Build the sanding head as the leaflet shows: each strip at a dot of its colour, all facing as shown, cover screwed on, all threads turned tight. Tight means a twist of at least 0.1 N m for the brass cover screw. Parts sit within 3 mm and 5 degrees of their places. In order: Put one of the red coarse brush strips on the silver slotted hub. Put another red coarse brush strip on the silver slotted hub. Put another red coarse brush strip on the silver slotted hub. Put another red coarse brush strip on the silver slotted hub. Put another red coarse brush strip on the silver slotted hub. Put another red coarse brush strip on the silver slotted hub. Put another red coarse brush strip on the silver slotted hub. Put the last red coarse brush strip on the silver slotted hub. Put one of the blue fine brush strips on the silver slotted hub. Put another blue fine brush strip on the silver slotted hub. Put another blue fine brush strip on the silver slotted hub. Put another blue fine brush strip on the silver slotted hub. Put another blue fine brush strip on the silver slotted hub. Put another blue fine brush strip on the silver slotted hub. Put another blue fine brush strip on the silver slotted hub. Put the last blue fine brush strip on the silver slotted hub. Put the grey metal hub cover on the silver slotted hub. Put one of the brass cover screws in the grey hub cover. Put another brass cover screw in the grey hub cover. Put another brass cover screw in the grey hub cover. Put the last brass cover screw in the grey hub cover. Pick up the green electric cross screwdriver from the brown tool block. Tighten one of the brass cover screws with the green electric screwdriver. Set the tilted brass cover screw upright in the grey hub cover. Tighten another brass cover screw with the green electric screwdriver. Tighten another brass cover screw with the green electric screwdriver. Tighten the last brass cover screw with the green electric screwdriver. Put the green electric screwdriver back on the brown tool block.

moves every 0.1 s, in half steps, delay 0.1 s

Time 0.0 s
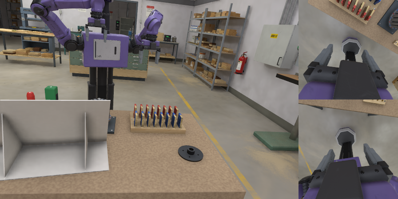C520 R420527561500600500408500461094e338486567 L503548541500600500408500462094e509482625

hold
B504500498
B514500493
B528500485
B541499477
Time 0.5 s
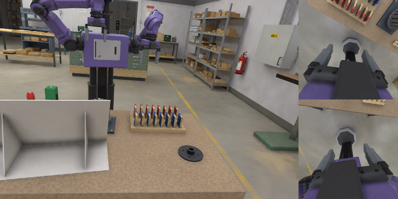C520 R420527559500600499407500462094e338486565 L503548538500600499407500463094e510482622

L502506486 B552499471
B560498468
B564498467
R498500501 B564498466
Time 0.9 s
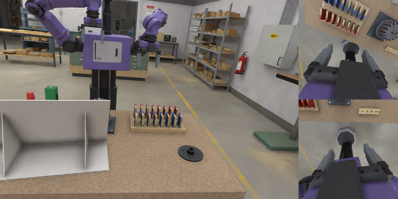C520 R421527537500600500405500470094e339486552 L501548509500600500404500471094e514482596

B561498468
B555498471
B545499477
B533499484
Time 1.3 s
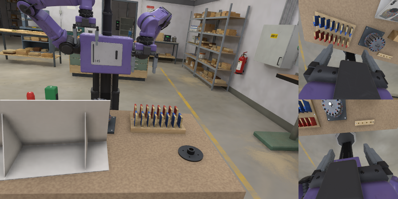C520 R419527513500600500402500479094e338486536 L496549478500600500402500479094e517482562

B519500490
hold
hold
hold
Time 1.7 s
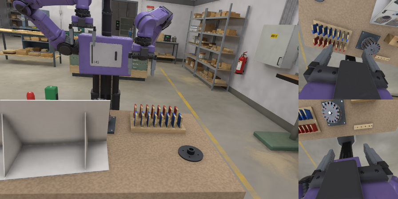C520 R418527506500600500402500481094e338486530 L495549470500600500402500482094e518482550

L501500502
hold
hold
hold
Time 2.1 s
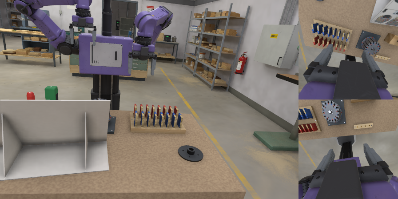C520 R418527507500600500402500481094e338486530 L495548470500600500402500482094e518482551

hold
R491504500 L499510516500502500460
R477512493 L496526530500502500460
R453526484 L493556562500504500460
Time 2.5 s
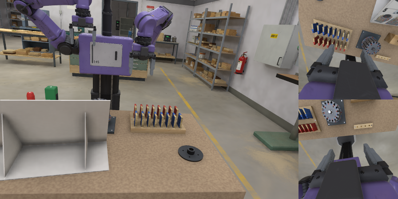C520 R417527507500600500402500481094e338486530 L495549472500600500402500482070e518482551

R430538477 L489582593500506500471
R405552471e422566507 L484610619502508499500e544490553
R385564465e409584513 L484626628503510501500
R374572459e406598521 L486634614503508501500
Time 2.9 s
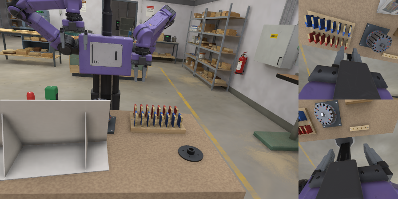C520 R405534503500600500402500481094e329492531 L493563487500600500401500486027e523479558

R370574456e411602532 L488634589501508502500
R373574457e422604536 L492618554
R379568461 L496598530
R395558467 L500570513
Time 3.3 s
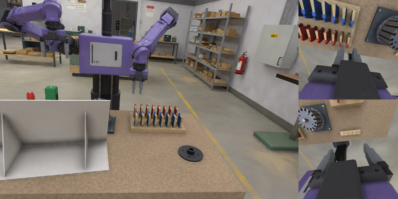C520 R384546496501600500402501481094e314509535 L491585500500600500401500490027e527481560

R413548474 L501546506
R439534482 L501524502
R459522488
R479512492
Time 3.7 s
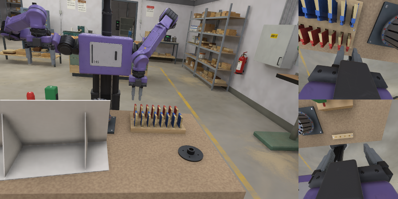C520 R370554492501600500402501481094e307522541 L491593502500600500401500490027e526483555

L500500500
hold
hold
L500514496
L499530494502500499500
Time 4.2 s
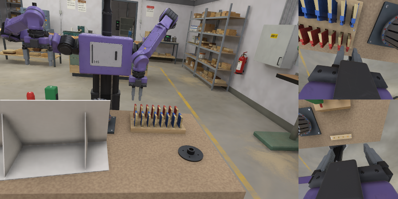C520 R368555491500600500402500481094e306524542 L491593502500600500401500490027e526483555

L501556493
L500572496
R500500500 L500568500
L500550500
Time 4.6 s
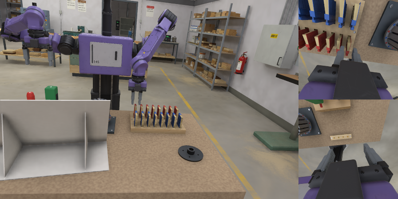C520 R368555491500600500402500481094e306524542 L491600501500600501401500490027e524486549

L501528502
hold
hold
L500500500
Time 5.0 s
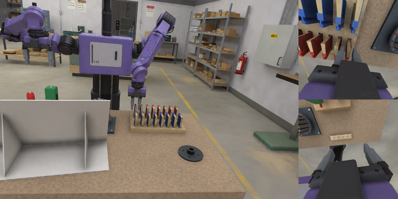C520 R368555491500600500402500481094e306524542 L491607501500600501401500490027e522489545

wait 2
L500500500500500500473
hold
L500500500
hold
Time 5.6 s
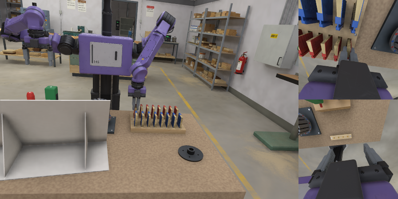C520 R368555491500600500402500481094e306524542 L491607501500600501401500490011e522489545

L500488500
L500470500e512490521
L500432500e519476542
L500392500e525464565
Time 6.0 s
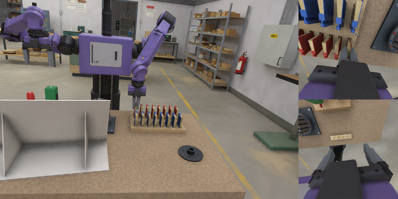C520 R368555491500600500402500481094e306524542 L491605501500600501401500490011e522488546

L497360497500492500500e518454578
L488348492500480500500e502452576
L474360481500458500500e471454557
L457384469502430499500e439456530
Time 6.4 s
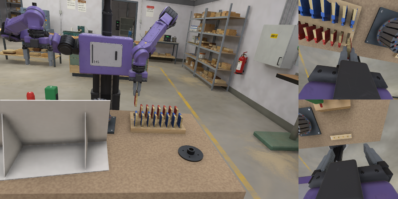C520 R369555491500600500402500481094e306524542 L490582500500600500401500483011e526481558

L443420458502406499500e411462503
L432452447500388500500e391472482
L428478443500378500500e381482471
L427492441498372501500e379494467
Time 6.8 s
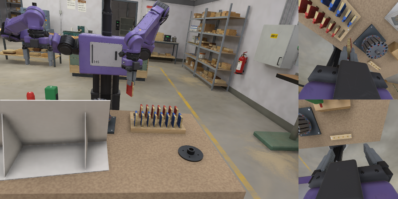C520 R368555491500600500402500481094e306524542 L481569493500600501424501435011e513474560

L429498445497376499500e384504467
L434502447497384499500
L443514456497402499500
L458530466498424501500e438522471
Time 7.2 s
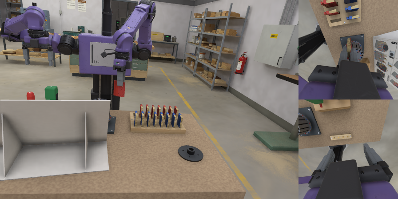C520 R368555491500600500402500481094e306524542 L469569483500600501484501401011e493474555

L472540478498450501500e470522472
L486538489e496518476
L496528495498490501500e505510482
Le507504490
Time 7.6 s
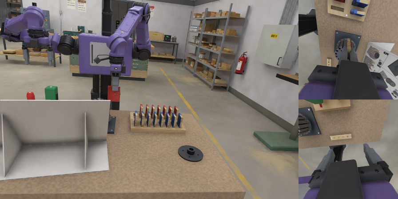C520 R368555491500600500402500481094e306524542 L464575480500600500513500401011e486478550

hold
hold
hold
hold
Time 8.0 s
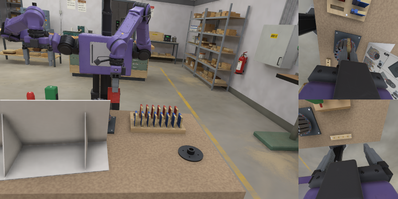C520 R368555491500600500402500481094e306524542 L464576480500600500513500401011e486478549

L503500501499500503500
L503500501500500504500
L503502501
L503504501
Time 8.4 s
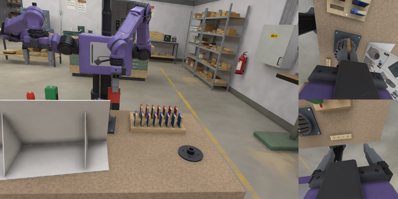C520 R368555491500600500402500481094e306524542 L465576480499600500513500401011e487478549

L501510502
L500514500
L500512500
hold
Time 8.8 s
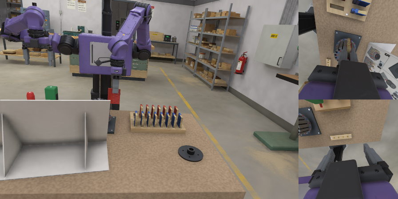C520 R368555491500600500402500481094e306524542 L465577480498600500513500401011e488478548

hold
L500508500500500500500
hold
hold
hold
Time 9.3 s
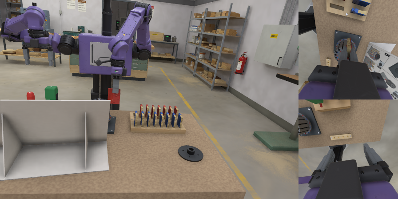C520 R368555491500600500402500481094e306524542 L465577480497600499513500401011e488478548

L500502500
L500498500
L500494500
L500490500
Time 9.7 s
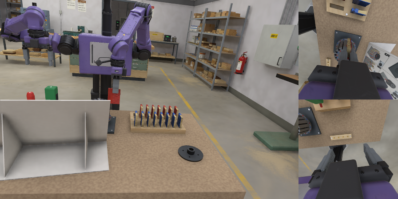C520 R368555491500600500402500481094e306524542 L465577480498600499513500401011e488478548

hold
hold
hold
hold
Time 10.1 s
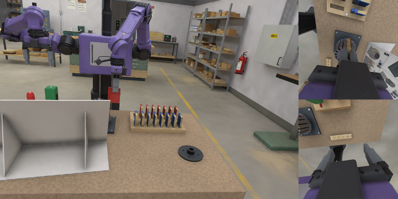C520 R368555491500600500402500481094e306524542 L465576480498600499513500401011e488478549

hold
L503502501
L501508502
L501514502
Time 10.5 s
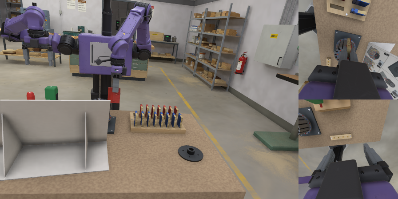C520 R368555491500600500402500481094e306524542 L465576480498600499513500401011e488478549

L500514500
hold
hold
hold
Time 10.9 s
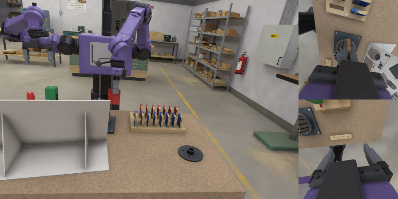C520 R368555491500600500402500481094e306524542 L465578480498600500513500401011e488479548

L500520500
L500544500
L500570500
L500582500
L500578500
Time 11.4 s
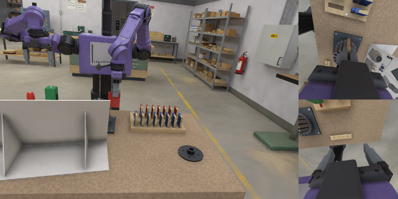C520 R368555491500600500402500481094e306524542 L465584480498600500513500401011e487481546

L500568500
L500548500
L500530500
hold
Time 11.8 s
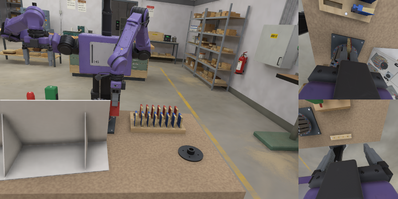C520 R368555491500600500402500481094e306524542 L465595480498600499513500401011e485485541

L500506500
hold
hold
L502502499500500500510
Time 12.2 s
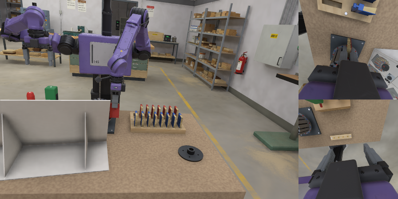C520 R368555491500600500402500481094e306524542 L465597480498600499513500401011e484486540

L500502500500500500504
L500496500
L500476500e512490508
L500452500
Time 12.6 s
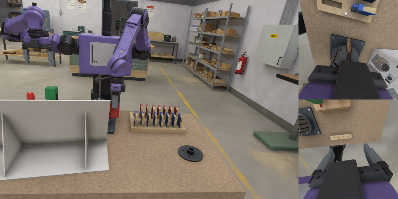C520 R368555491500600500402500481094e306524542 L465597480498600499513500401015e484486540

L500432500
L503424501500502500500
L512440508500514500500
L525462515500532500500
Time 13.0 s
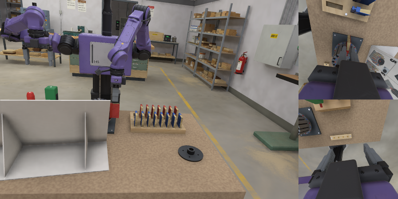C520 R368555491500600500402500481094e306524542 L465586480498600499512499401015e486482544

L548484529502564499500
L570494543502592499512
L588498552502614499500e614490529
L595500560500626500500e631496537
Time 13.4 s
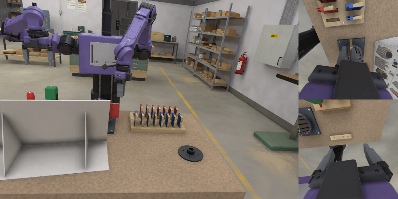C520 R368555491500600500402500481094e306524542 L473583485499600500475500403027e495478548

L601500562500632500500e636506543
L601504562499632498500e634516549
L591520555501620497500e620526542
L577538548501604497500
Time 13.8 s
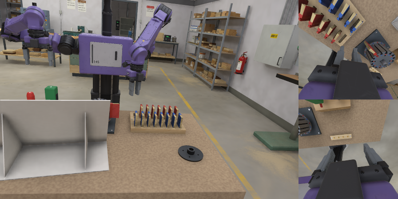C520 R368555491500600500402500481094e306524542 L490583495499600500416499446027e517478555

L556568536501576497500
L537592523502550499500
L518602511500526500500e514542454
L507594506e502538451
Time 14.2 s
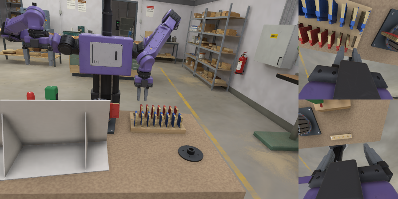C520 R369555491500600500402500481094e306524542 L499595501500600501401500487027e530484557

L503572503e497528460
L501548502
L500524500
L500510500
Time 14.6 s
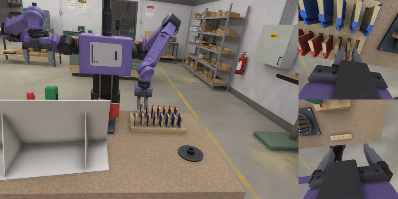C520 R368555491500600500402500481094e306524542 L499607501500600501401500490027e530490550

hold
hold
L501500502500500500473
hold
hold
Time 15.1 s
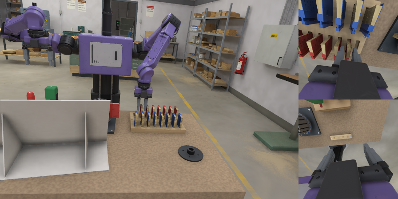C520 R368555491500600500402500481094e306524542 L499607501500600501401500490016e530490549

L500500500
L500496500
L500478500
L500450500
L499404498e513466558
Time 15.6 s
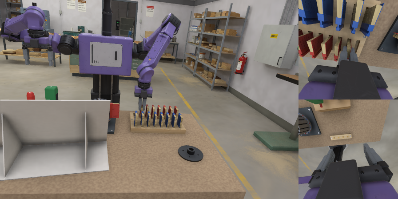C520 R368555491500600500402500481094e306524542 L500606501500600501401500490011e530490549

L497366497502498499500e512458576
L482344484502490499500e497456570
L464346468502478499500e470456545
L432374438502460499500e433462498
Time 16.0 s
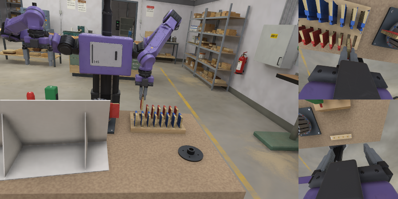C520 R369555491500600500402500481094e306524542 L499588500500600500401500488011e532484560

L405406412500444500500
L382444391500432500500
L371472381500426500500
L372492383498426501500
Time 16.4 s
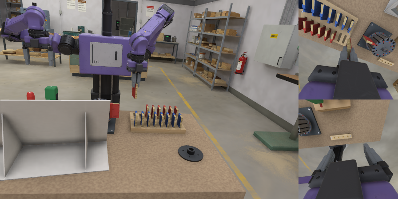C520 R369555491500600500402500481094e306524542 L486570488501600501408501461011e517478556

L378504391496430502500e380544414
L400520411496444502500e406550429
L426536435496458502500e432550443
L456542461498474501500
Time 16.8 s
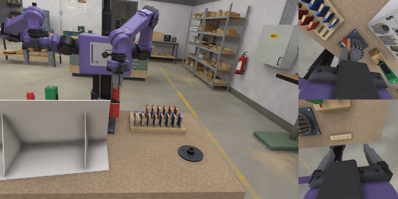C520 R368555491500600500402500481094e306524542 L466569470500600501430501428011e497484541

L478536481
L492522493
L499512498
hold
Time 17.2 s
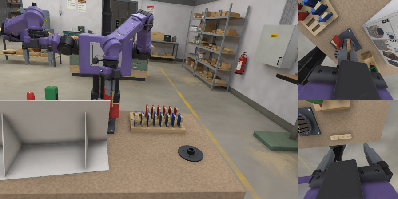C520 R368555491500600500402500481094e306524542 L461575465500600501439501421011e491489536

hold
hold
hold
L502500504
L502502505
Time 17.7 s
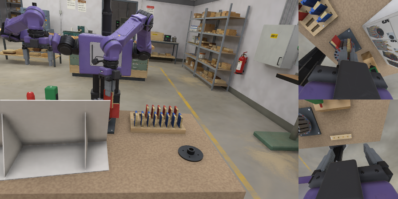C520 R368555491500600500402500481094e306524542 L461576465500600501439500421011e491489536

L503508503
L503512501
L500512500
hold
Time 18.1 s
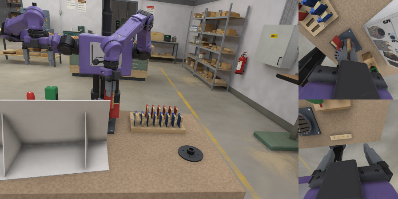C520 R368555491500600500402500481094e306524542 L461577465500600501439500421011e491489536

hold
L501500502
hold
hold
L500520500
